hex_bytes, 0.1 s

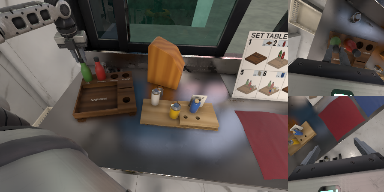R 383 219 63, 23 90 37, 85 0 -53, 110. L -298 320 537, -2 99 10, 99 0 15, 22. Base. Head 32 47. Camera 474, 0 73 68, 100 0 0

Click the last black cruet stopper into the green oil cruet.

8008008008008008000007F57FF84E800800800E3C800800800800800
